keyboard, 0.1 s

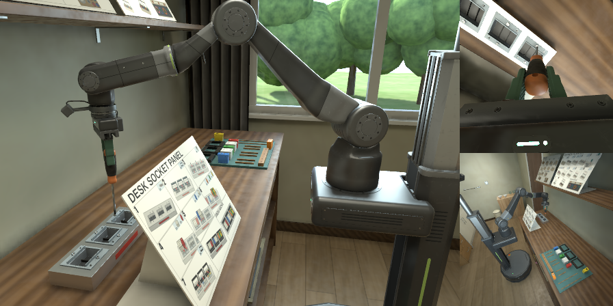R -337 319 899, 0 100 -1, -50 1 87, 31. Base. Camera 541, 0 32 95, 100 0 0

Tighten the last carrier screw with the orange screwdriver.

> d1 r1 q11 x9
